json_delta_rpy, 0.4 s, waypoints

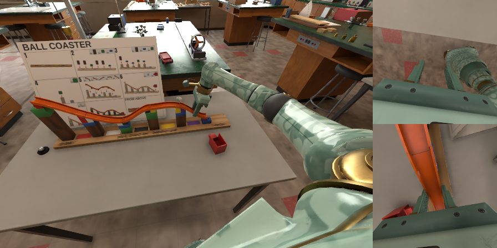R 602 -339 860, 10 28 -96, 94 -34 -1, 32. L 396 333 961, 1 -1 -100, -43 -90 0, 50. Base. Head -29 46. Camera 153 -40 1331, 60 -34 -72, -49 -87 0

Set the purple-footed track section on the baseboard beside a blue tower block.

{"right": {"position": {"x": 0.4, "y": 0.0, "z": -4.6}, "rotation": {"roll": -0.1, "pitch": -0.1, "yaw": 0.0}, "grip": 0.18}, "left": {"position": {"x": 0.0, "y": 0.1, "z": 0.0}}, "base": {"forward": -0.1, "left": -0.1, "turn_left": 0.0}}
